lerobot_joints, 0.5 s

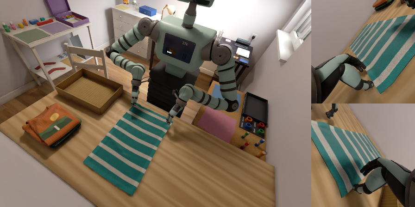R joints 26 47 -57 133 41 -93 87, 332 -118 62, 2 1 -100, 95 31 2, 37, tips 13 15 104, 17 64 105, 4 65 105. L joints 16 41 -49 135 39 -106 93, 329 139 62, 3 0 -100, -99 10 -2, 38, tips 12 -14 105, 18 -65 106, 4 -65 105. Torso joints 385. Base. Camera 875 227 794, -62 -23 -75, -48 87 12
{"right_j1.pos": 25.6, "right_j2.pos": 47.3, "right_j3.pos": -57.4, "right_j4.pos": 133.3, "right_j5.pos": 41.0, "right_j6.pos": -93.2, "right_j7.pos": 87.2, "right_grip.pos": 45, "right_thumb_x.pos": 12.7, "right_thumb_y.pos": 14.8, "right_thumb_z.pos": 104.4, "right_index_x.pos": 17.3, "right_index_y.pos": 63.6, "right_index_z.pos": 105.3, "right_middle_x.pos": 3.6, "right_middle_y.pos": 64.6, "right_middle_z.pos": 104.8, "left_j1.pos": 15.6, "left_j2.pos": 41.2, "left_j3.pos": -48.9, "left_j4.pos": 134.7, "left_j5.pos": 38.6, "left_j6.pos": -105.5, "left_j7.pos": 92.6, "left_grip.pos": 48, "left_thumb_x.pos": 12.4, "left_thumb_y.pos": -14.0, "left_thumb_z.pos": 104.9, "left_index_x.pos": 17.6, "left_index_y.pos": -65.1, "left_index_z.pos": 105.7, "left_middle_x.pos": 3.7, "left_middle_y.pos": -64.9, "left_middle_z.pos": 105.4, "t1.pos": 384.7, "forward.pos": 0.0, "left.pos": 0.0, "turn_left.pos": 0.0}

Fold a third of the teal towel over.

{"right_j1.pos": 20.7, "right_j2.pos": 43.1, "right_j3.pos": -60.3, "right_j4.pos": 127.6, "right_j5.pos": 29.8, "right_j6.pos": -91.7, "right_j7.pos": 91.5, "right_grip.pos": 47, "right_thumb_x.pos": 12.8, "right_thumb_y.pos": 13.8, "right_thumb_z.pos": 104.3, "right_index_x.pos": 17.0, "right_index_y.pos": 64.0, "right_index_z.pos": 105.3, "right_middle_x.pos": 3.6, "right_middle_y.pos": 64.4, "right_middle_z.pos": 104.8, "left_j1.pos": 15.0, "left_j2.pos": 44.2, "left_j3.pos": -55.0, "left_j4.pos": 129.1, "left_j5.pos": 28.8, "left_j6.pos": -90.4, "left_j7.pos": 87.9, "left_grip.pos": 46, "left_thumb_x.pos": 12.3, "left_thumb_y.pos": -14.2, "left_thumb_z.pos": 105.0, "left_index_x.pos": 17.6, "left_index_y.pos": -64.5, "left_index_z.pos": 105.1, "left_middle_x.pos": 3.7, "left_middle_y.pos": -64.0, "left_middle_z.pos": 105.4, "t1.pos": 384.1, "forward.pos": 0.0, "left.pos": 0.0, "turn_left.pos": 0.0}
